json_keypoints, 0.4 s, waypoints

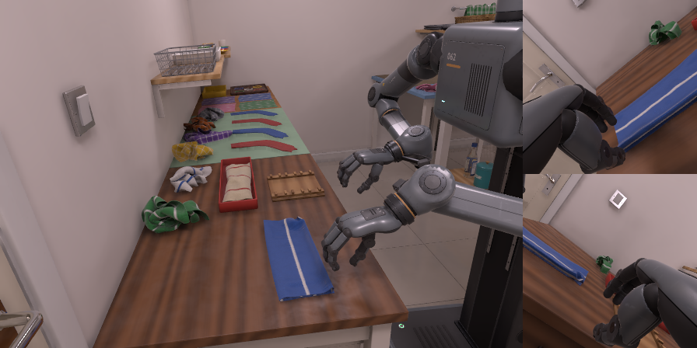R 355 -93 872, 52 2 -86, 86 3 52, 39, tips 17 19 124, 26 74 124, 6 75 125, -15 76 121. L 471 224 872, 31 1 -95, -95 -3 -31, 33, tips 17 -22 124, 26 -72 124, 6 -71 124, -15 -72 121. Base. Camera 632 783 1325, -1 -91 -41, -100 5 -8
{"right": {"points": [293.4, -95.3, 975.1, 329.9, -94.0, 857.0, 380.8, -92.5, 887.7], "thumb": [17.0, 18.7, 123.6], "index": [26.0, 74.5, 124.5], "middle": [5.6, 74.8, 124.6], "ring": [-15.2, 75.7, 121.1]}, "left": {"points": [433.8, 222.8, 986.6, 445.4, 223.3, 864.3, 495.9, 224.7, 880.6], "thumb": [16.8, -22.0, 123.6], "index": [25.8, -71.8, 124.3], "middle": [5.6, -71.4, 124.4], "ring": [-14.8, -71.6, 121.2]}, "base": [0.0, 0.0, 0.000]}

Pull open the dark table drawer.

{"right": {"points": [225.8, -125.3, 910.1, 286.6, -123.3, 802.4, 330.0, -122.0, 843.6], "thumb": [17.3, 18.1, 123.0], "index": [26.2, 74.6, 124.5], "middle": [5.6, 74.1, 124.4], "ring": [-15.3, 76.0, 121.1]}, "left": {"points": [433.8, 222.8, 986.7, 445.4, 223.4, 864.4, 495.9, 224.8, 880.7], "thumb": [16.8, -21.5, 123.7], "index": [25.9, -71.9, 124.7], "middle": [5.6, -71.2, 123.9], "ring": [-15.0, -71.5, 121.5]}}
